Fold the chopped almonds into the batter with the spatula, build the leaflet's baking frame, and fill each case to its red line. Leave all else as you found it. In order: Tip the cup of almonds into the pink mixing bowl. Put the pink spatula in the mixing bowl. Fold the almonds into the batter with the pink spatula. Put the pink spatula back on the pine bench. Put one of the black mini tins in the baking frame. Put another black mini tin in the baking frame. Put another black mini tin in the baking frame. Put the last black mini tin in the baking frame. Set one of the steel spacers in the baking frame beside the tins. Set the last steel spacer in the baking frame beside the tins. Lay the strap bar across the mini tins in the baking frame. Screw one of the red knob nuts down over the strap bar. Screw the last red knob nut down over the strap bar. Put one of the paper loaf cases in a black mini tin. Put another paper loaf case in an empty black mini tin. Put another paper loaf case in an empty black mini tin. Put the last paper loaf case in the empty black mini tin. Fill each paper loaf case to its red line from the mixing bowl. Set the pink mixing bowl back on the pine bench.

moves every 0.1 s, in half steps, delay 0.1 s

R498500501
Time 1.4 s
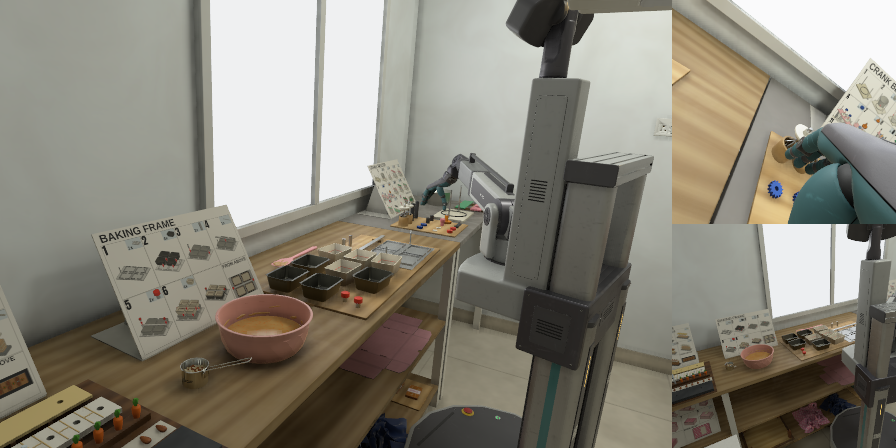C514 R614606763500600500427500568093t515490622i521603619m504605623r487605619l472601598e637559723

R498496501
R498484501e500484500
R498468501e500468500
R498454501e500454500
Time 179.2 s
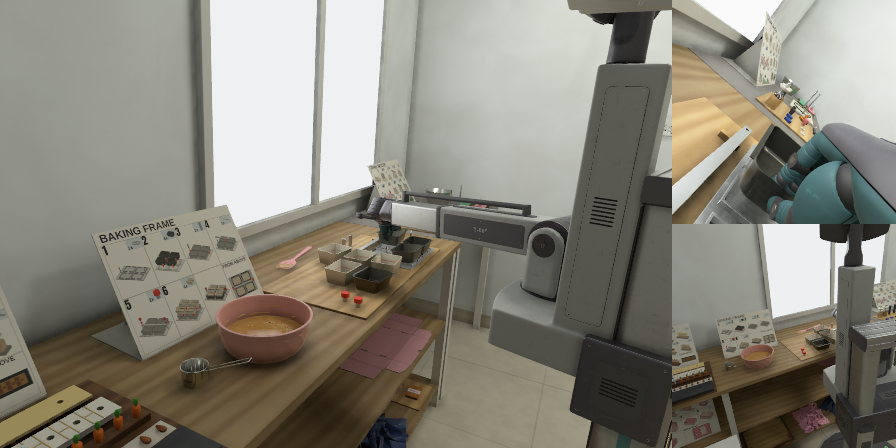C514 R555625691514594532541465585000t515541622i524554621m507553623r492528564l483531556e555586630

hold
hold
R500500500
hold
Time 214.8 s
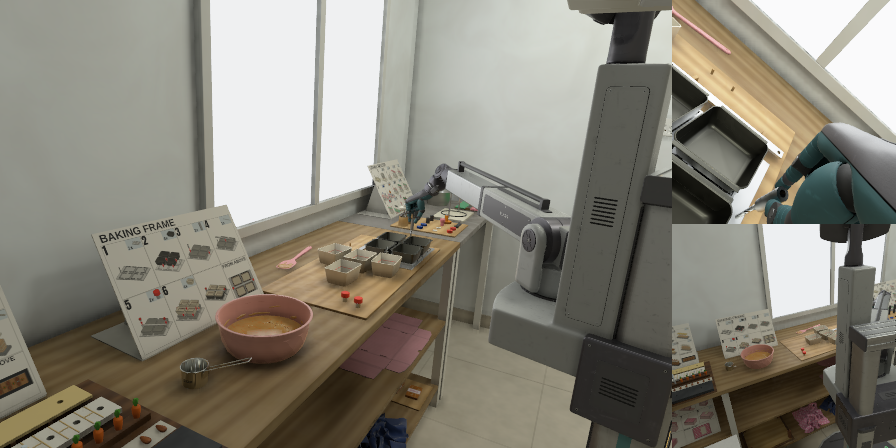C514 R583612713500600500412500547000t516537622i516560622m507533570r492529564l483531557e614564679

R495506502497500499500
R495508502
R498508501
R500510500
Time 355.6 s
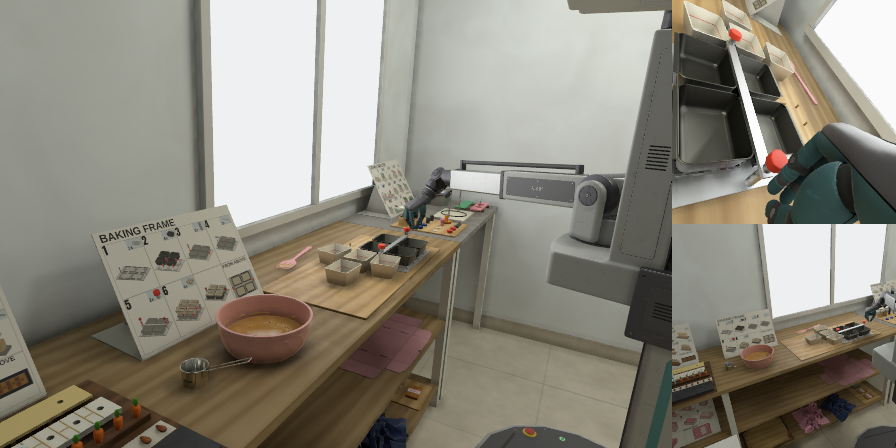C514 R585619712499600500404499472000t515539622i524553621m506553623r492531578l482532570e622566702

R501500502500504500500t500501499m500498499
R500500500500516500500t501508496i499496498m500495497r500500498l501500499
R500500500500530500500t502518491i498491496m499490494r500499496l501499496
R500500500500544500500t503525488i497488495m499487493l502499496
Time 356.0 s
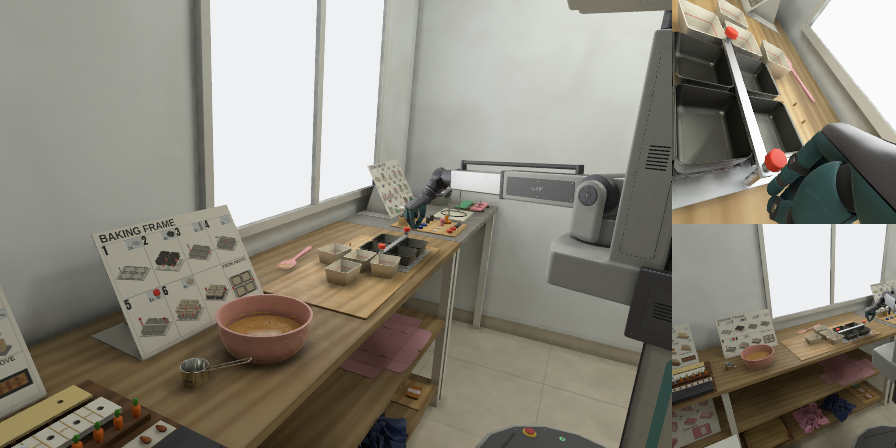C514 R585619713499600500403499477000t515541621i524552620m506551623r492531578l482532570e622566700

R500500500500554500500t502515494i498493498m500493497r500499496l502499496
R500500500500558500500t501504498i498498499m501498499r500499496l502500496
R500500500500558500500t499499501i499500500m501502501r500499496l501499496
R497500499500558500500t499501500m499501500r500499496
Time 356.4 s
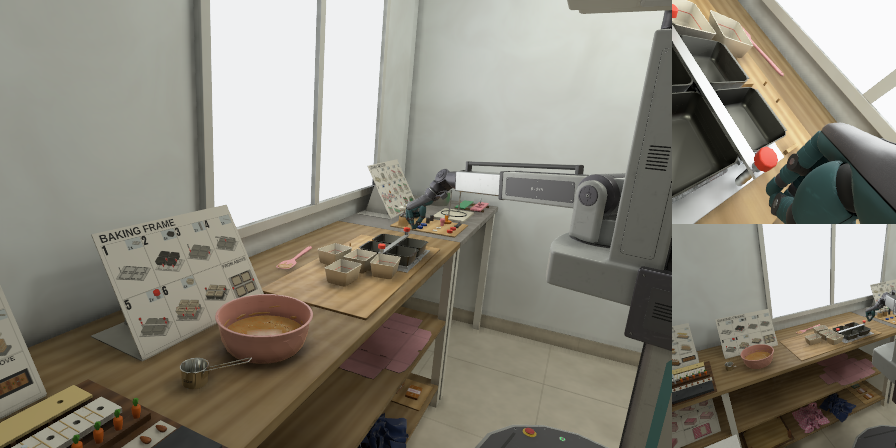C514 R585619712499600500402499519000t516544621i524551620m506549622r492530573l484531564e624566688

R497500499500558500500r500499496l500500499
R498500501500558500500r500500497
R500498500500558500500l500501501
R499498498502558499500l500500502
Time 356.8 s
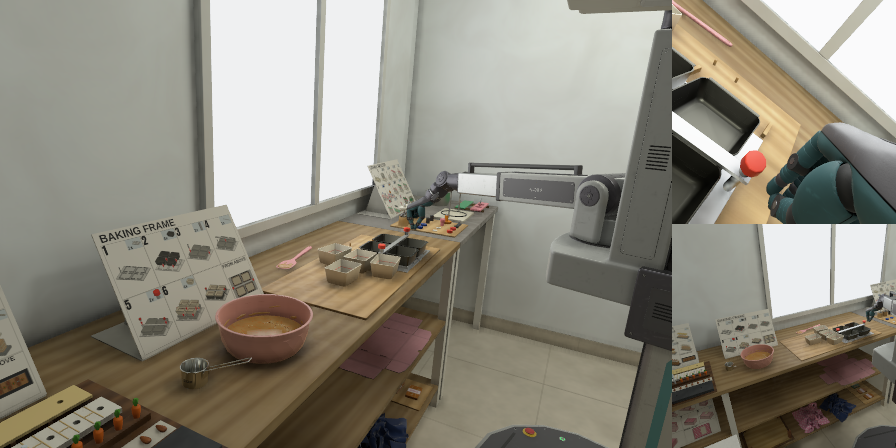C514 R585619712499600499419499558000t516544621i525552620m505550622r492529570l483531561e622566677

R498500501502560499500r499501499l500500502
R497500499500560500500
R498500501500558500500r500500499
R498500501499558498500r500500499
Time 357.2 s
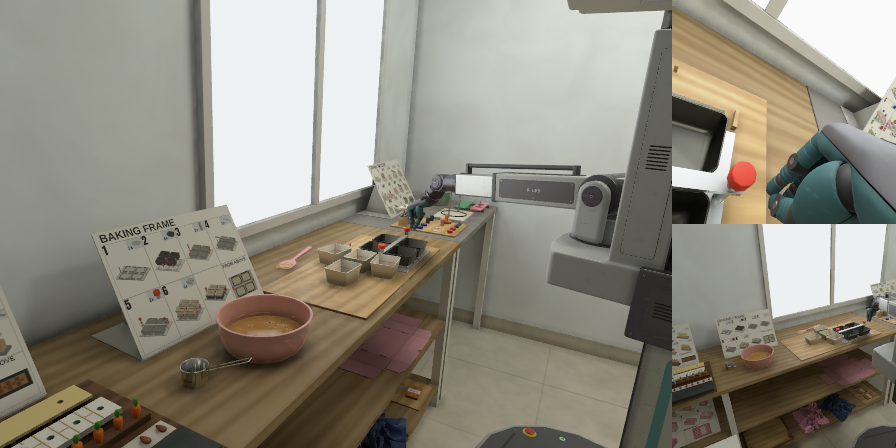C514 R585619712498600500447499585000t516544621i525552620m505550622r492530570l483531562e617566670

R498502501499558498500
R498500501499558498500
R498500501499558498500i499498499
R498500501499560498500
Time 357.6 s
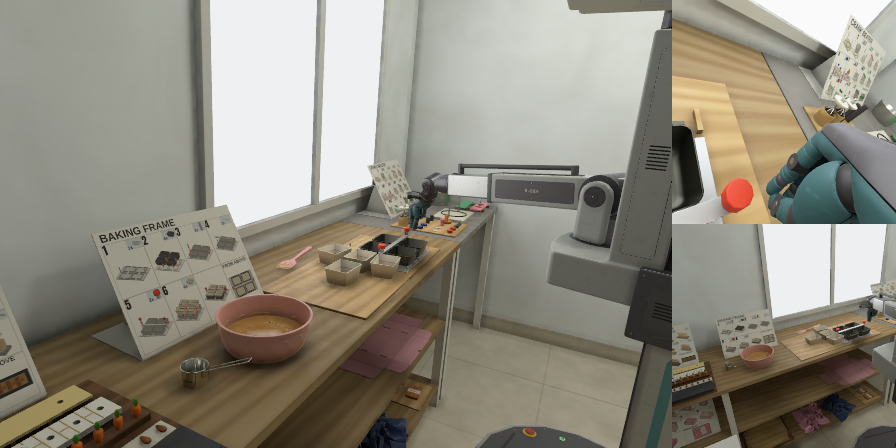C514 R585619712498600500492500600000t516544621i525552620m505550622r492530570l483531562e605566665

R498502501499560498500
R498500501499560498500
R501500502499558498500
R501500502499558498500
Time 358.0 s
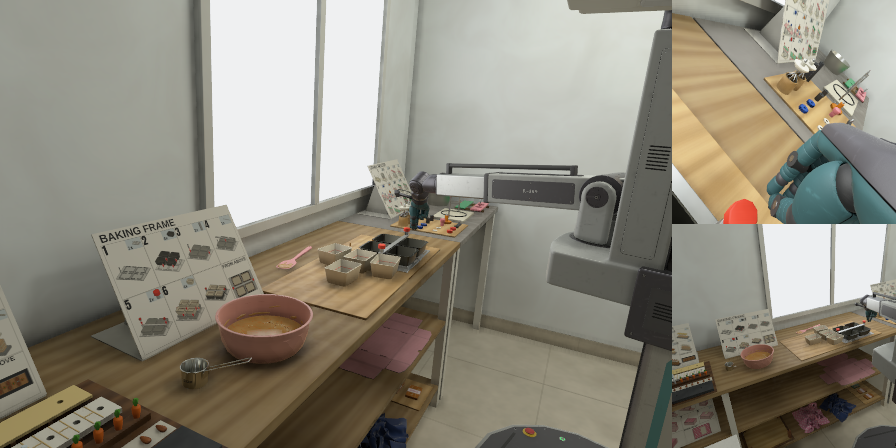C514 R584619712498600500530500595000t516544621i524552620m505550622r492530570l483531562e597566666

R498502501497560499500
R498502501497560499500
R499500503497558499500
R499500503497558499500
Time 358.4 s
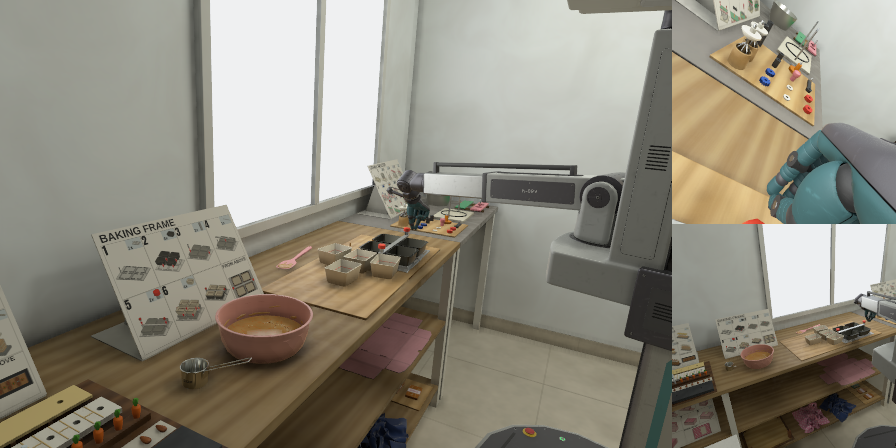C514 R584619712498600501571501570000t516544621i524552620m505550622r492530570l483531562e584566673

R498500501497558499500
R500502500497558499500
R501502502497556499500m501499499
R499500503497550499500
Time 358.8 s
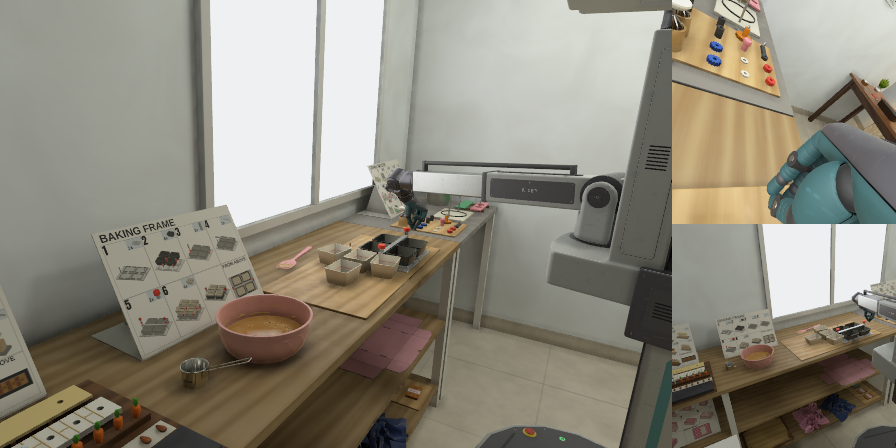C514 R584619712498600501592501539000t516544621i524552620m505550622r492530570l483531562e578566680

R499500503497540499500
Rm500499500
R500500500499506498500m499499500
hold
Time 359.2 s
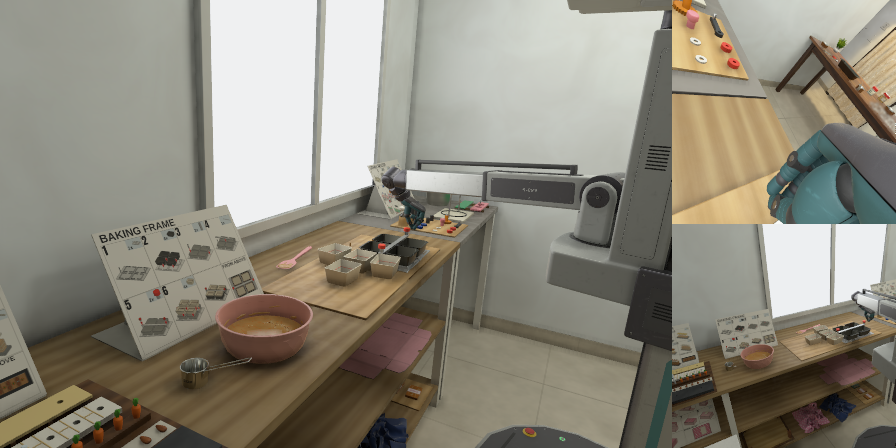C514 R584619712499600500599501512000t516544621i524552620m506551622r492530570l483531562e574566687

R500500500500500500500
R501500502
hold
hold
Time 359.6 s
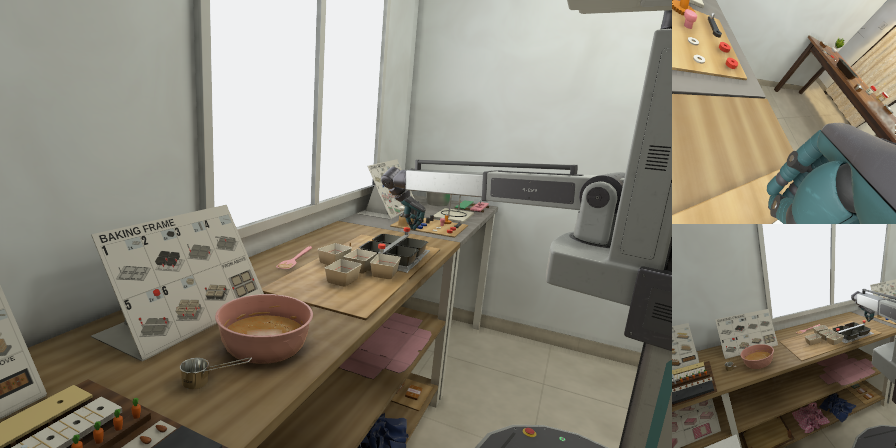C514 R584619712499600500599501511000t516544621i524552620m505550622r492530570l483531562e574566687

hold
R500500500500508500500
R500500500500518500500
R501500502500522500500
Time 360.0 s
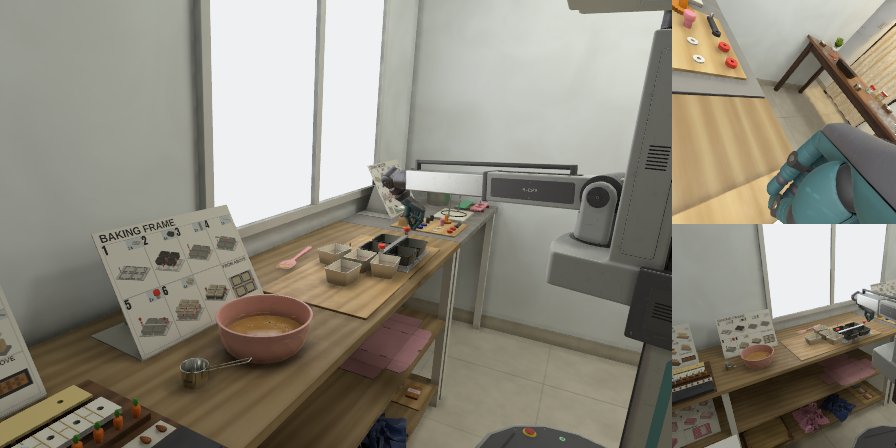C514 R584619712499600500600501507000t516544621i524552620m505550622r492530570l483531562e574566689

R501500502500524500500
R502500499498526501500
R504500498498526501500
R507500492500524500500
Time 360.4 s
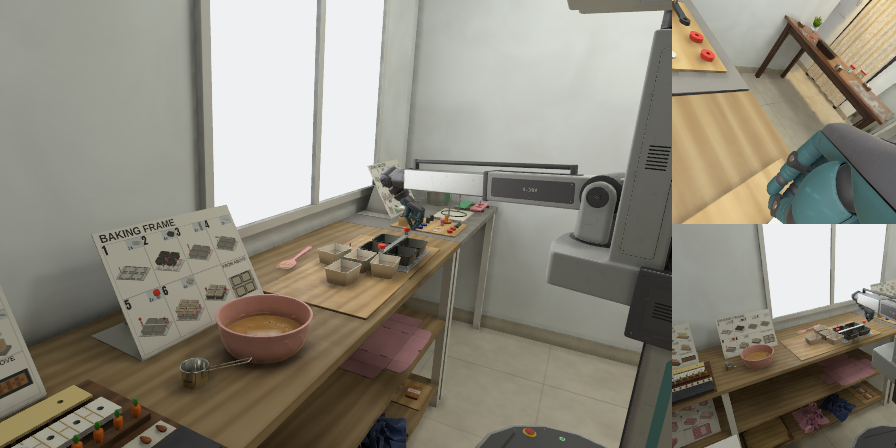C514 R584619712499600500599501489000t516544621i524552620m505550622r492530570l483531562e573566694

R508500490500524500500
R504500498500522500500m501498499
R498498505
hold
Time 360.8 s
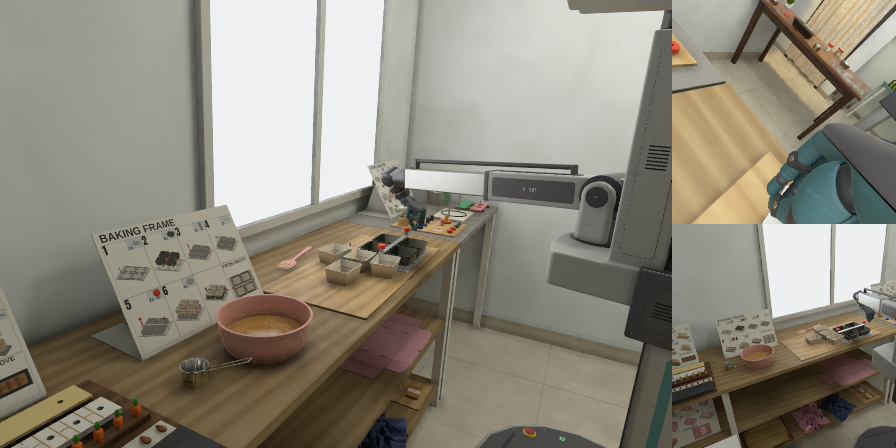C514 R585619711499600501596501472000t516544621i524552620m506550622r492530570l483531562e574566696

R500500500m499499500
hold
hold
R500496500500494500500
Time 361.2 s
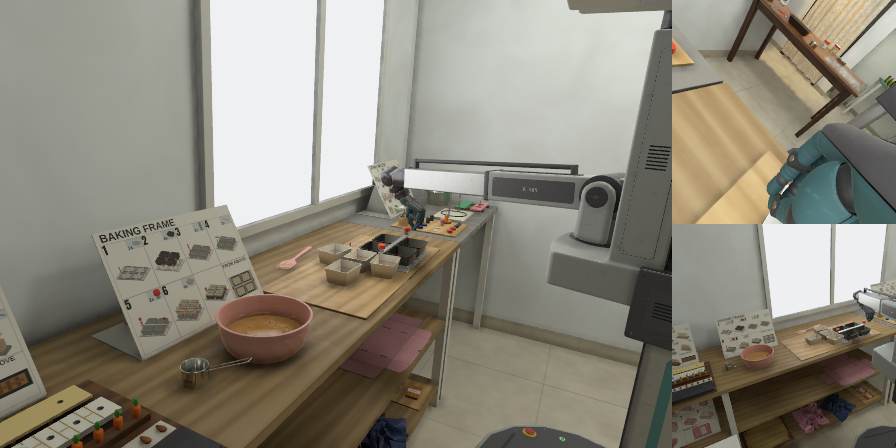C514 R585619711499600501596501472000t516543621i524552620m506550623r492530570l483531562e574566696

R502492499500488500500t499496500i500503501m500505500r500500501l500500502
R500486500500478500500t499485501i500513503m501516501r500501503l500501504
R499480503500468500500t499478501i501518503m501522501l500501505
R499478503500464500500i499518502m501518500r500501503l500501505
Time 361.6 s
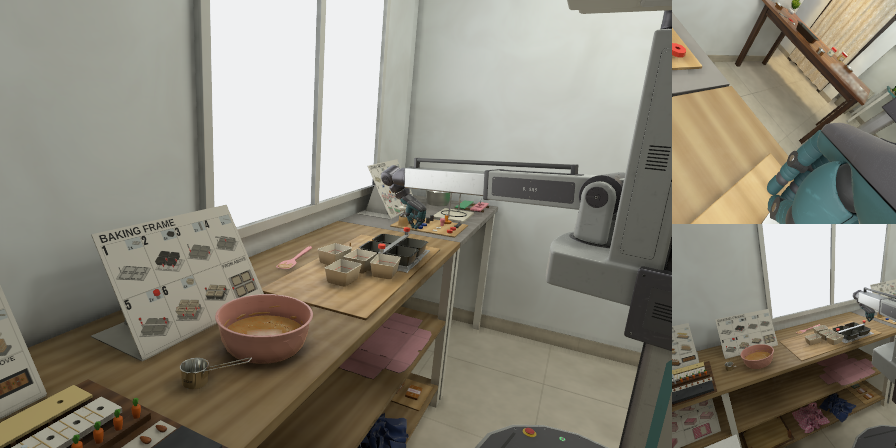C514 R585617711499600501598501481002t515539622i524556621m506556623r492530572l483531564e574565694

R500478500500462500500m500510499r499501503l500501504
R497484499500462500500r499501503
R497490497500462500500l500501502
R495496498500464500500r500500501l500501502
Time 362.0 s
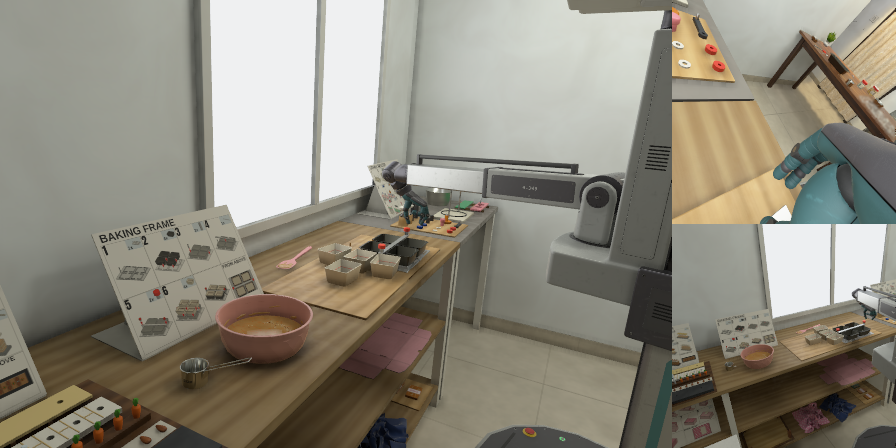C514 R585613711499600500600501509037t514522622i523573623m506574623r491531577l482532569e575561687

R494498496502464499500t501500500
R493500494503462501500
R493500494501462502500
R491500495500464500500
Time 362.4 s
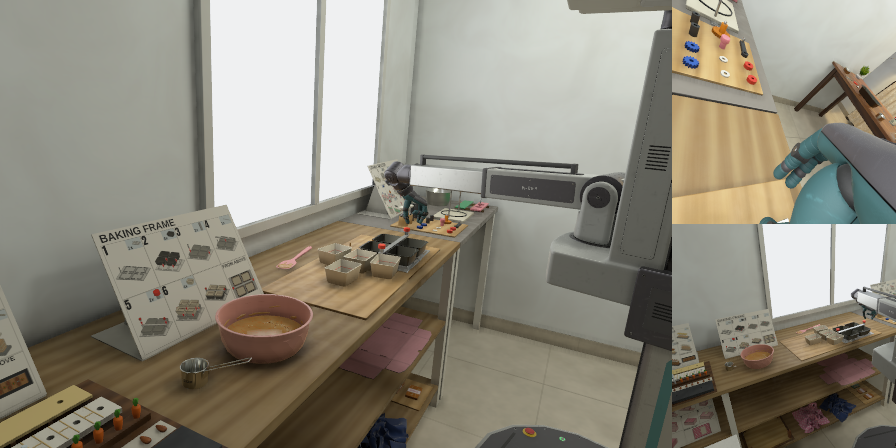C514 R584612710499600500593501536038t515521622i523574623m506574623r491532578l482533570e577560679

R492500497500464500500
R494500496500464500500
R493500494500462500500
R491500495501462502500
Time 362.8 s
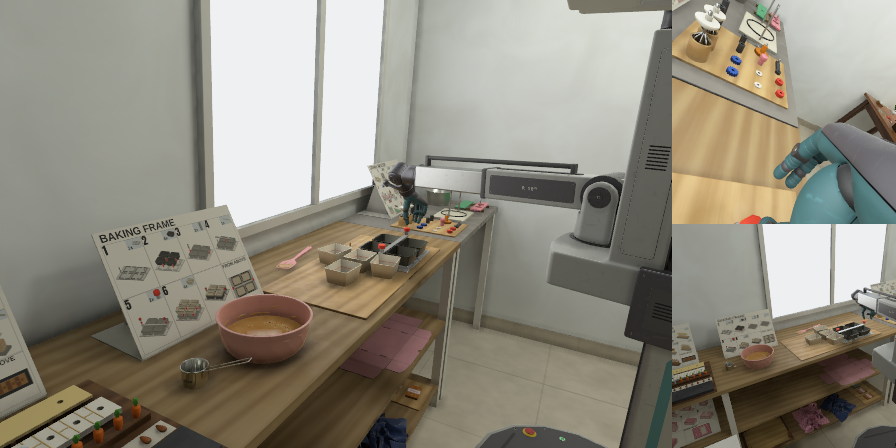C514 R582612709499600500578501563038t515521622i523574623m506574623r491532578l482533570e581560670

R492500497501464502500
R494500496502464499500
R493500494502462499500
R493500494500462500500
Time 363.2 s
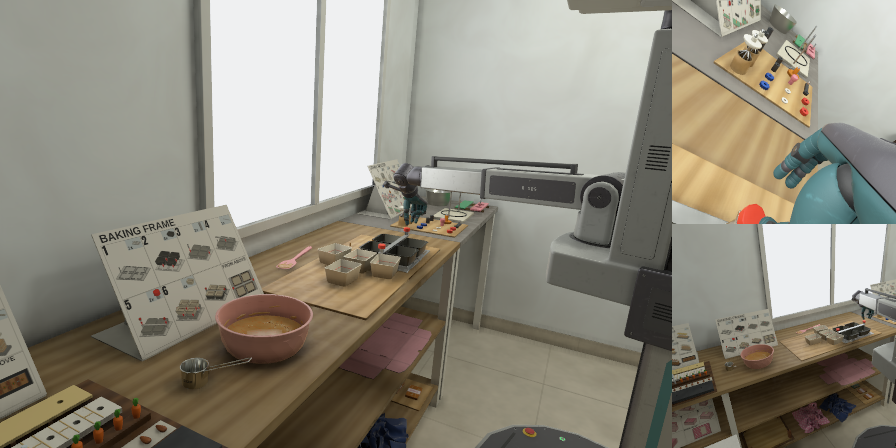C514 R580612708499600500557500582038t515521622i523574623m506574623r491532578l482533570e586560665

R494500496501464502500
R492500497501464502500
R492500497500464500500
R494500496500464500500
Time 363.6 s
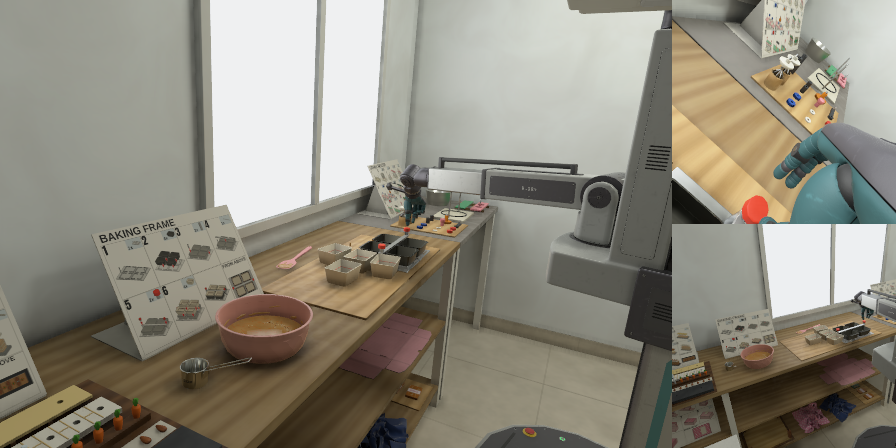C514 R578612707499600500533500594038t515521622i523574623m506574623r491532578l482533570e591560661

R494500496501466502500
R495500498501474502500
R497500499500482500500
R497500499500488500500
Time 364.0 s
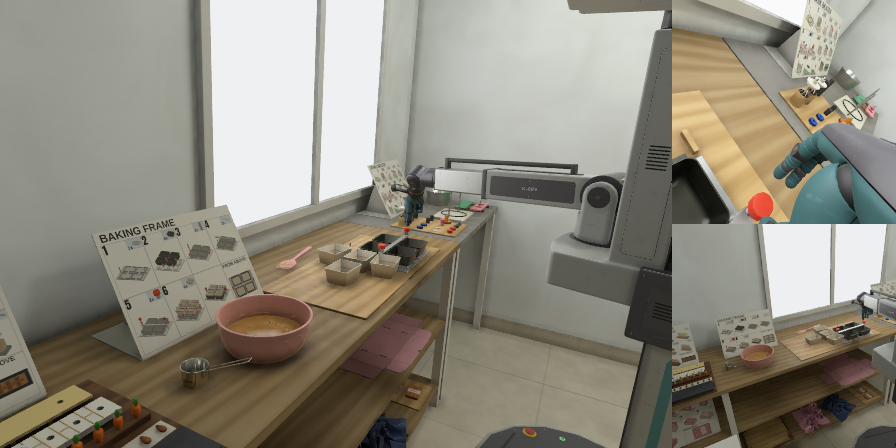C514 R577612706499600500511500599038t515521622i523574623m506574623r491532578l482533570e595560660

R498500501500492500500
hold
R500500500
R500500500
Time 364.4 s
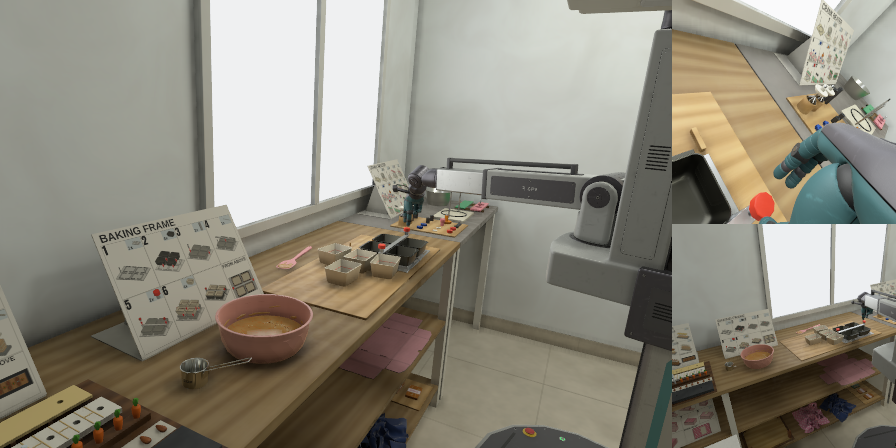C514 R577612706499600500506500600038t515521622i523574623m506574623r491532578l482533570e596560660

hold
R501502502
R500512500
R500522500
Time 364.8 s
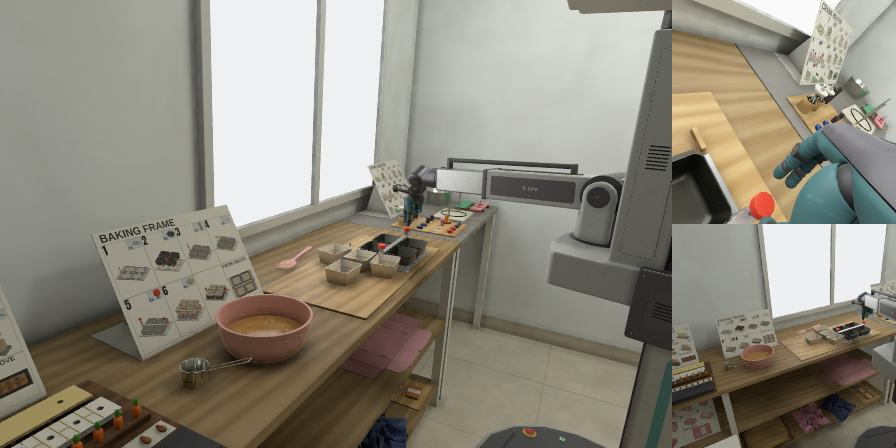C514 R577612706499600500506500600038t515521622i523574623m506574623r491532578l482533570e596560660

R498526501
R498526501
R500522500
R501516502
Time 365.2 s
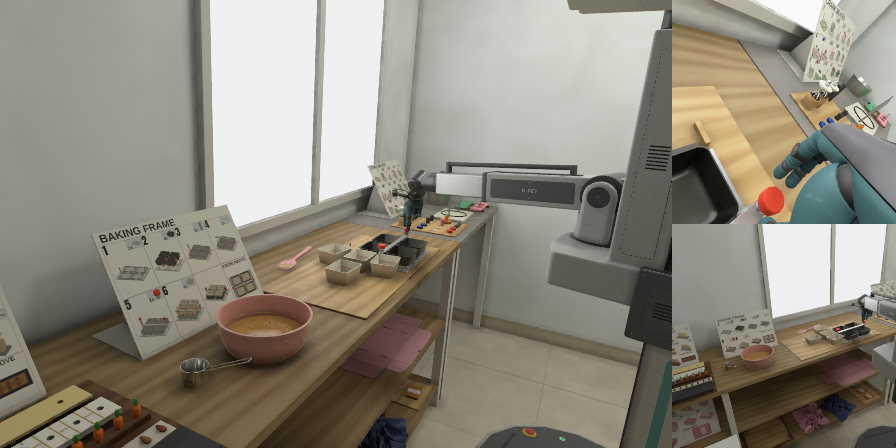C514 R577618706499600500506500600038t515521622i523574623m506574623r491532578l482533570e596566660

hold
hold
R500500500
hold
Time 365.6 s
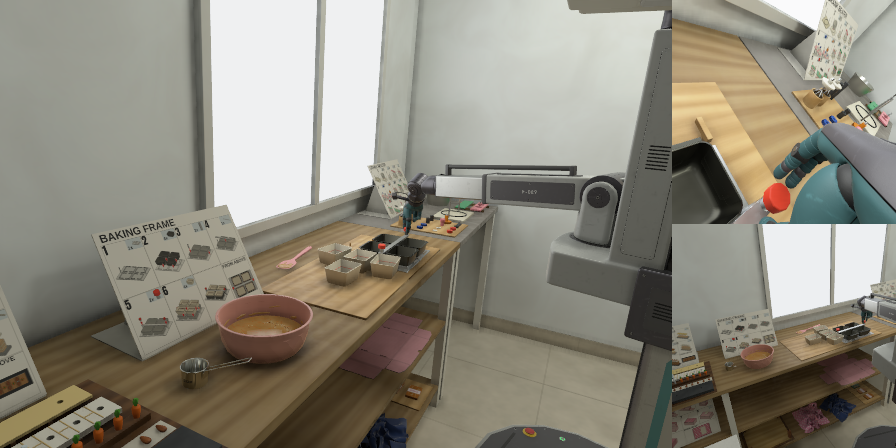C514 R577619706499600500506500600038t515521622i523574623m506574623r491532578l482533570e596566660

hold
hold
Rt500504500i500493500m500497500
Rt500506500i500492500m500495500
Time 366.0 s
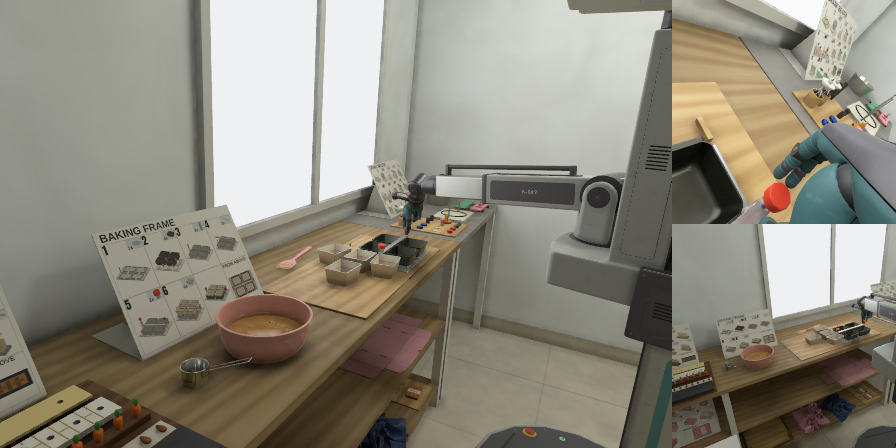C514 R577619706499600500506500600038t515521622i523574623m506574623r491532578l482533570e596566660

Ri500491500
Rt500505500i500492499m500495500
Rt500505500i500492499m500495500
Rt500505500i500498500m500495500
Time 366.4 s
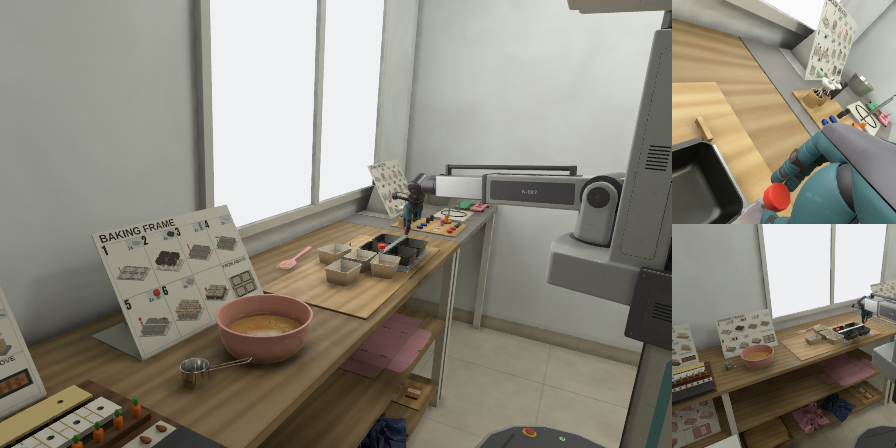C514 R577619706499600500506500600025t515527622i524565623m506569623r491532578l482533570e596566660

Rt500505500m500495500
Rt500500499m500495500
Rt500506498i499495499m500498499
Rt501516495i499490498m500494497r500499496l501499498
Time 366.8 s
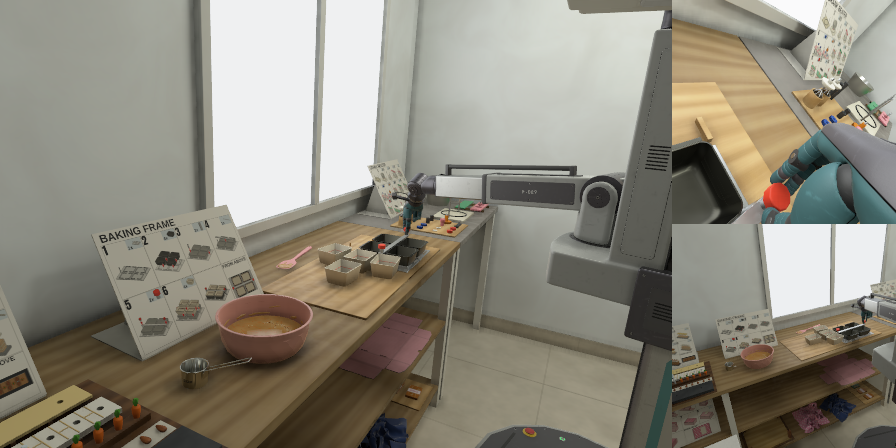C514 R577619706499600500506500600021t515529622i524565623m506564624r491532578l482533570e596566660

Rt502525490i498485496m500489494l501499496
Rt502519493i498488497m500492496r500499496l502499496
R501500502r500499496l502500496
R502500504m499492497r500499496l502500496
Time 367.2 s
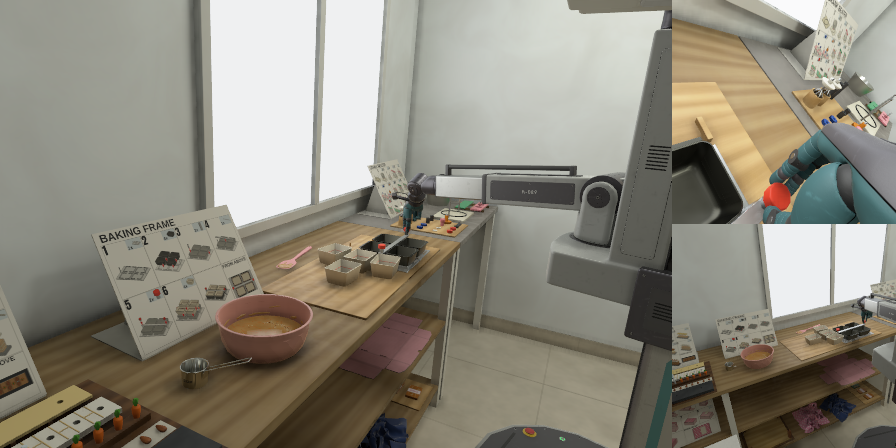C514 R577619706499600500506500600018t515531622i524564623m507564622r491531575l483531566e596567660

R503500507r500499496l501499496
R507500510t502519493r500499496l501499496
R511500515t502523491i498488497m500492497r500499496l500499496
R514500516t503525489i498486496m500491496r500499496
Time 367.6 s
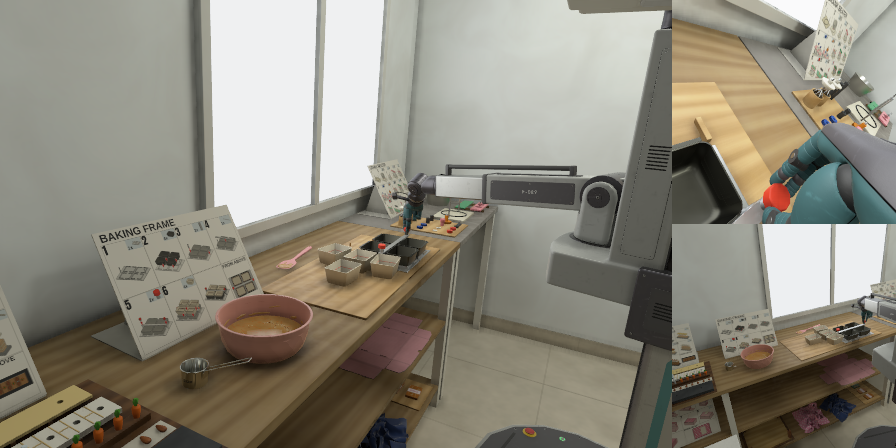C514 R577619707499600500506500600018t515530622i524563623m506562622r492529570l484531561e597567661

R515500518t503526489r500499496l500500498
R515500518m500490496r500500496l500501498
R515500518i497485496r500500496
R513500518
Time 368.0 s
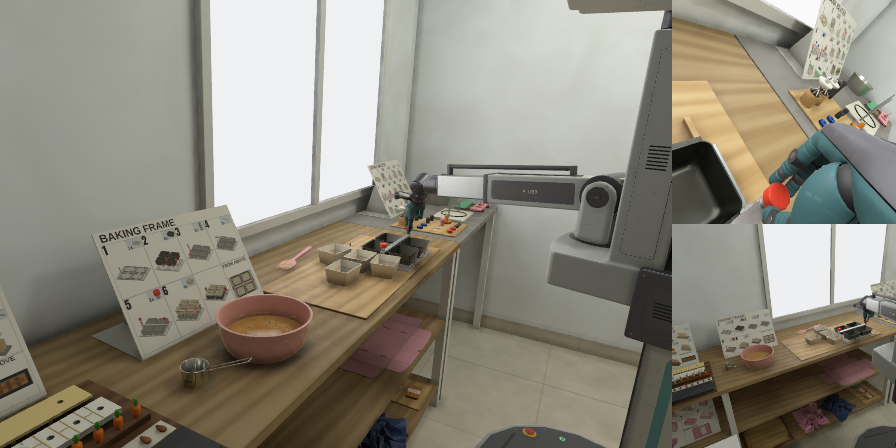C514 R580619709499600500506500600017t516531622i525563623m506562622r492529566l483531557e599567663

R512500517
R511500515
hold
R505500506
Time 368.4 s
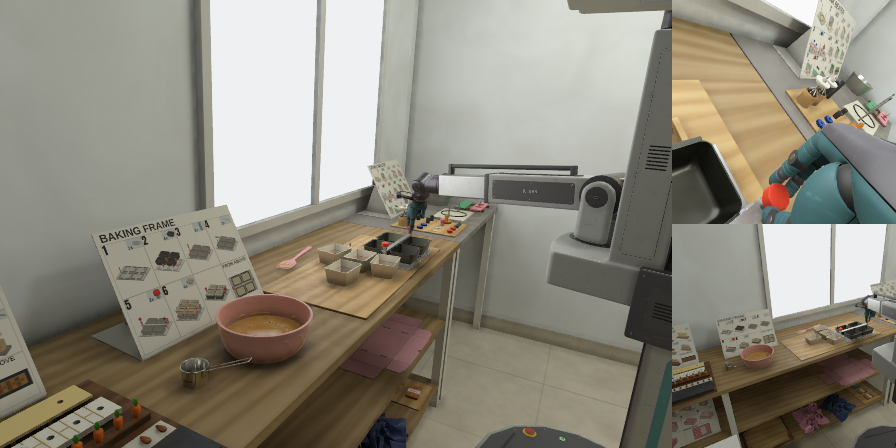C514 R582619712499600500506500600017t516531622i525562623m506562622r492529565l483531556e600567665

hold
hold
R502500504500508500500t502526489m499492497r500500498
R502500504500518500500t502528487m499491496
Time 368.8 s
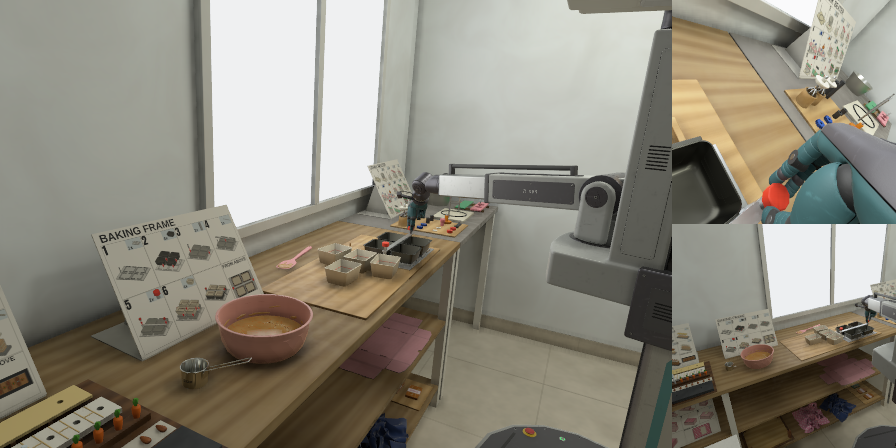C514 R582619712499600500507500600017t516530622i525562623m506562622r492529565l483531556e600566666

R502500504500524500500t502529487i496484495
R502500504499524498500
R501500502499526498500t504528487
R501500502500526500500
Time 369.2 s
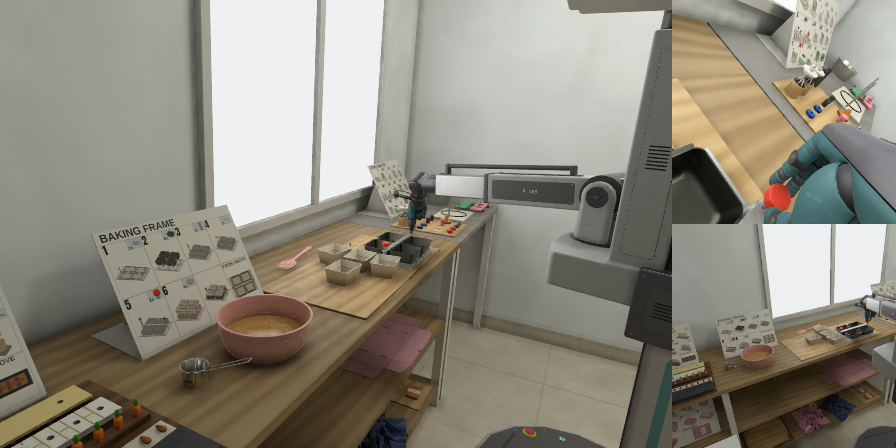C514 R582619712499600500523500597016t513531622i524562623m505562622r492529564l483531556e595566666

R501500502500524500500
R503500501500522500500t508528487m500488495
R501500502498514501500
Rt510528488
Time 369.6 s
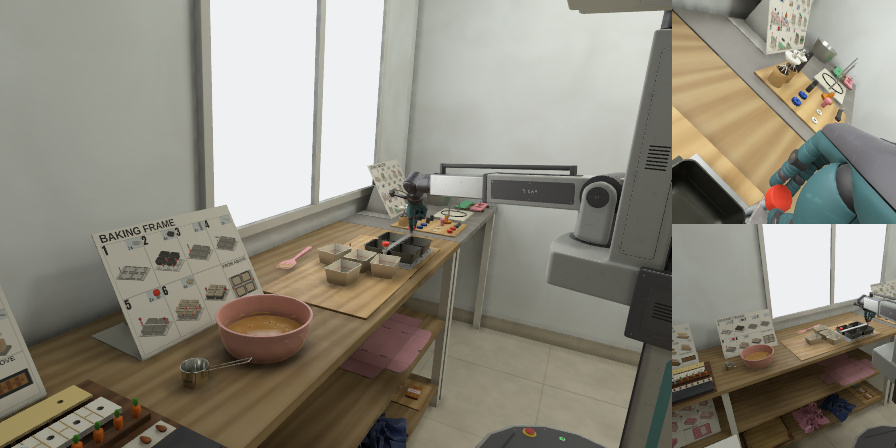C514 R582619712499600500539500592016t511532621i524562623m505563622r492529564l483531556e592567667

hold
hold
R500500500500508500500t511528487
R500500500500512500500
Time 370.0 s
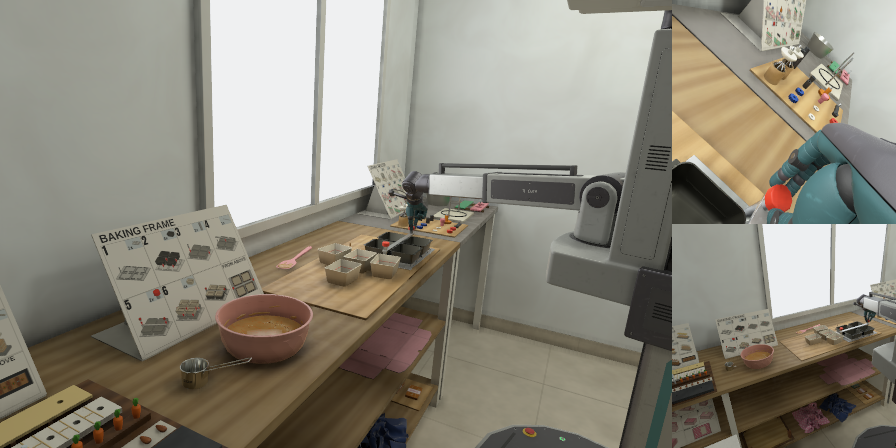C514 R582619712499600500540501592016t511531622i524562623m505563622r492529564l483531556e591566667

R501500502499510498500
hold
R500500500500508500500
R500500500500512500500
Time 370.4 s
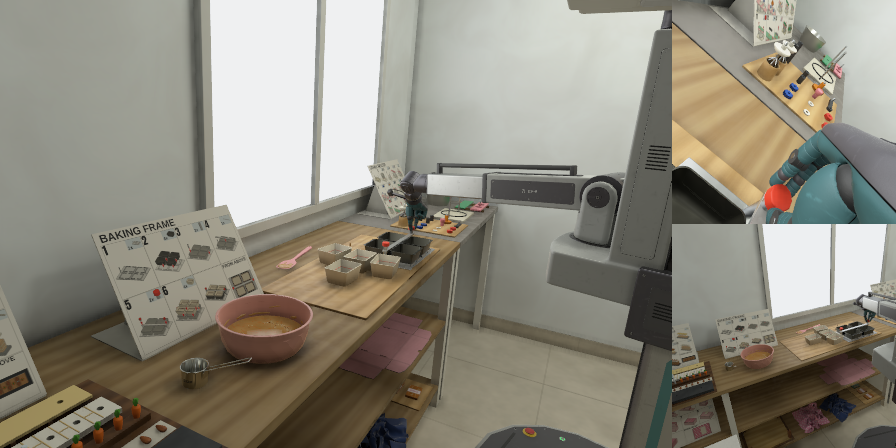C514 R582619712500600499545501589016t512531622i524562623m505563622r492529564l483531556e590567668

R501500502500510500500t511528487
hold
hold
Rt509522491i498487496m500491496
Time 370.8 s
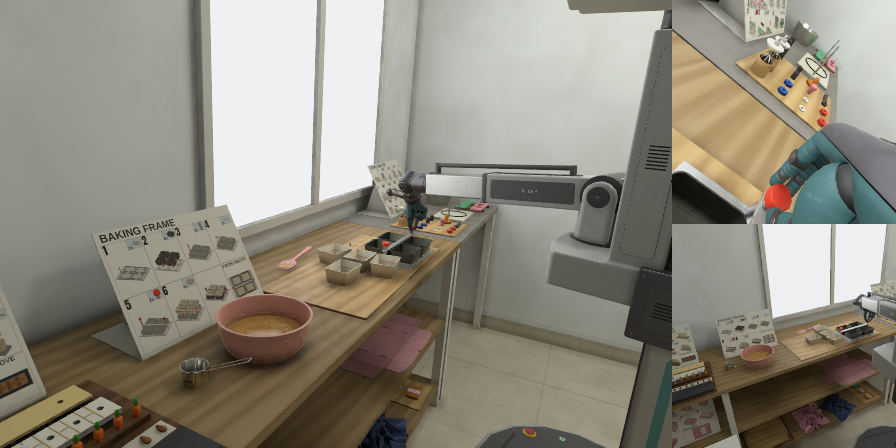C514 R582619712499600500550500586016t513531622i524562623m505563622r492529564l483531556e589567668

Rt503508498i499496499m500497499r500500499
Rt499500500i500501500m500501500r500500501
Rt499499500r499500500
Ri500501500m500501500r500500499
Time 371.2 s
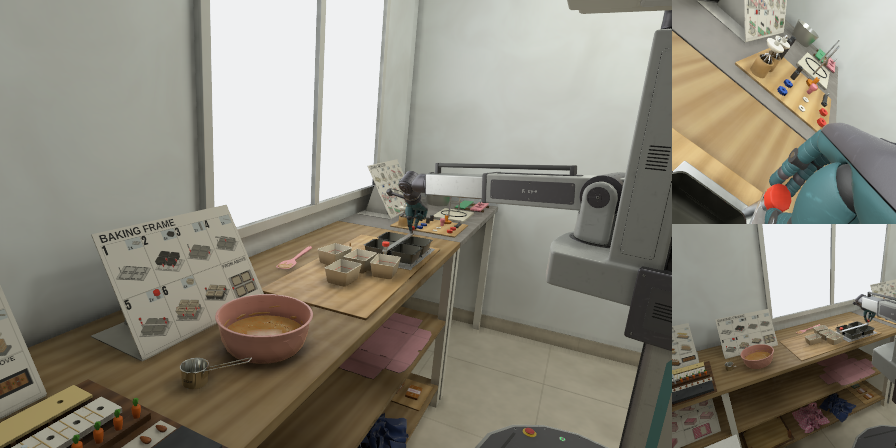C514 R582619712499600500550500586018t512530622i524563623m505564622r492529565l483531556e589567668

Rt500500499m500501500r500500499
Rt501498499i500503500m500503500
R498500501t502493499i499507500m500507500r500500503l500499504
Rt503493500m501507500r500501506l500500504
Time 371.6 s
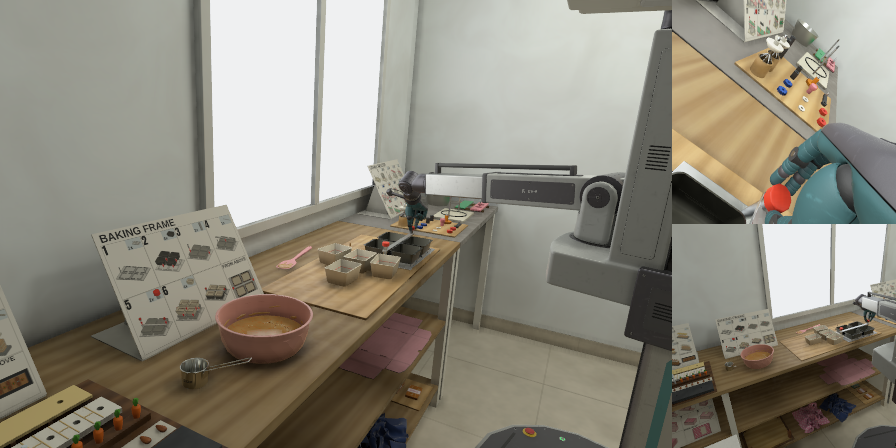C514 R583619712499600500551500586022t512528622i524565623m505566622r492529565l483531556e589567669

Rt502496500m501504500l500500506
Rt501500501i500501500l500501509
Rm500499500r499502507l500501509
hold
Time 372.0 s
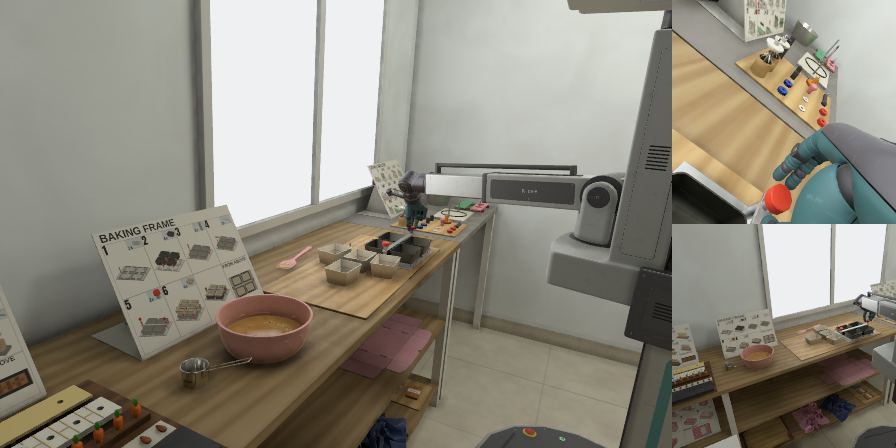C514 R582619712499600500551500586034t514523622i523571623m506572622r492530572l483531564e588567669

Rr499501503
Rr500500502l500501502
R500498500t500499500i500502500m500502501r500500501l500501502
R501480502t500495500i500506500m500506501
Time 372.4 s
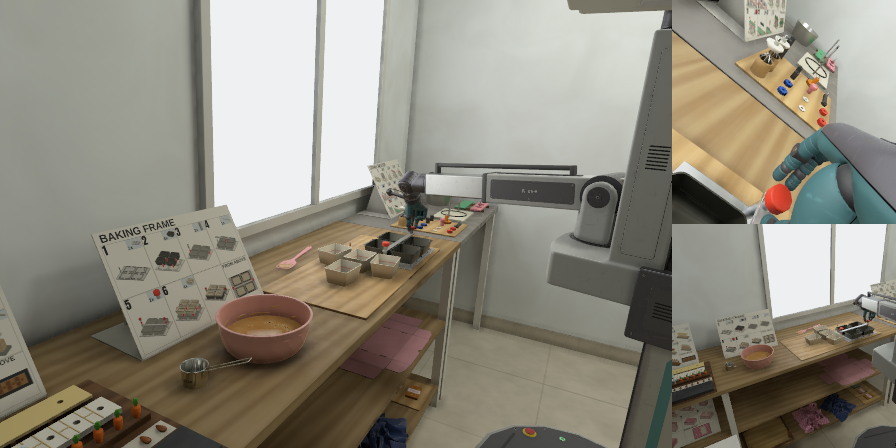C514 R582619712499600500551500586033t515524622i524571623m506571622r491531578l482532569e588566668

R499460498t500492500i500509500m500509500
R487452482498492501500t501489500i500510500m500511500
R474456461500484500500t501488500i500511500m500511500
R457474438500474500500t500488500i500511500m500511500
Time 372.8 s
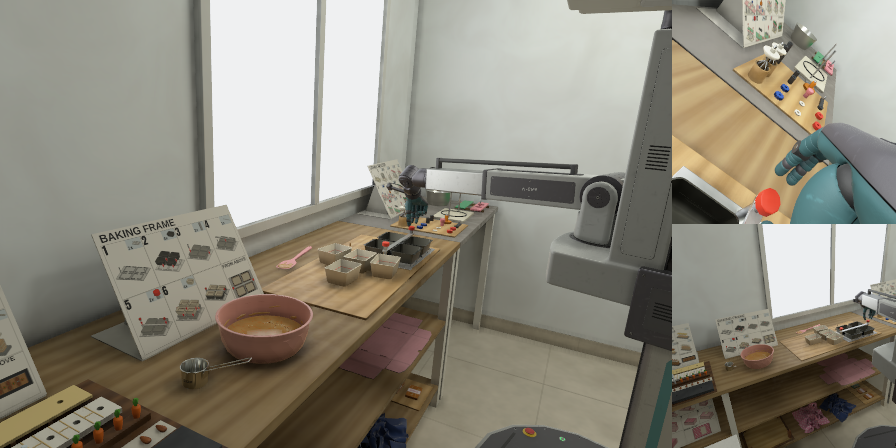C514 R581612711499600499549501587048t515516622i524579623m506580623r491531578l482532570e588560667

R444492420500466500500t500488500i500511499m500511500
R438498412500462500500t500489500i500510498m500511500
R440500411500462500500t500489500i500510498m500511500
R438500412498462501500t500491500i500508498m500509500
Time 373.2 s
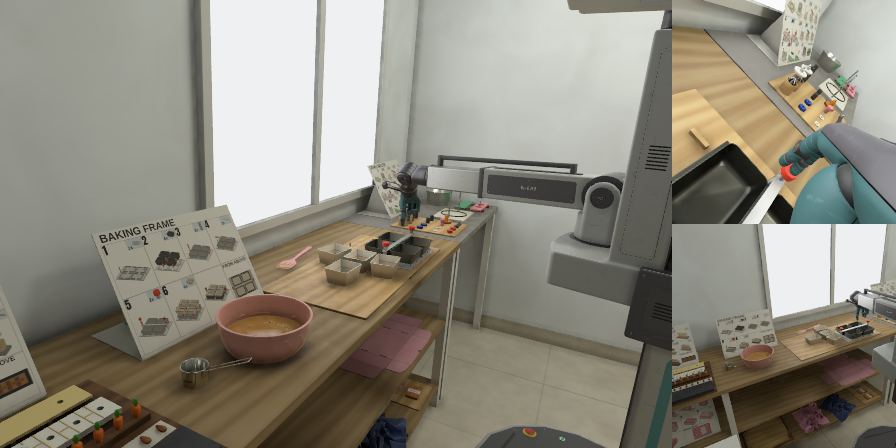C514 R570609695500600500527500596077t515502622i524593622m506593623r491531578l482532570e585558651

R438500412498462501500
R439500414499462503500
R440500413499462503500
R440500413500462500500
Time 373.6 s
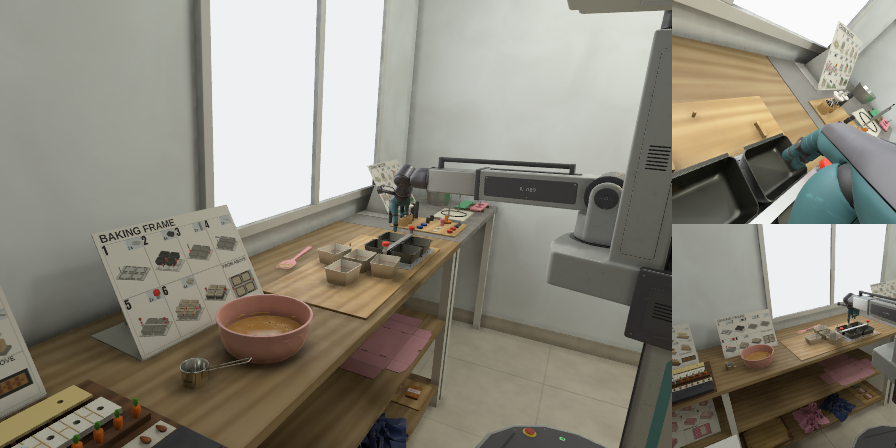C514 R555609673499600500496500600093t515493622i524601620m506602623r491531578l482532570e581557630

R438500412500462500500
R438500412498462501500
R439500414498462501500
R439500414499462503500
